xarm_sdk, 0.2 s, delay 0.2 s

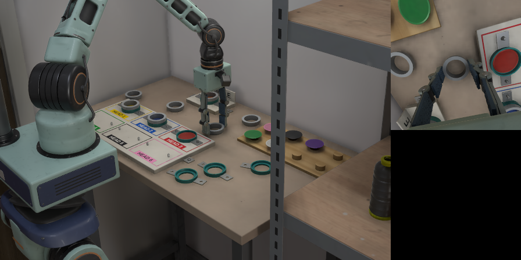R 520 45 27, 0 0 -100, -100 -3 0, 55. Base. Camera -537 -1224 876, 54 70 -47, 77 -63 -5
arm.set_servo_cartesian([519.9, 45.0, 27.4, -179.7, -0.2, -88.1])
arm.set_gripper_position(338)
base.move(0.0, 0.0, 0.0)

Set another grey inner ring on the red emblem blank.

arm.set_servo_cartesian([513.7, 45.3, 56.1, -179.7, -0.2, -88.1])
arm.set_gripper_position(316)
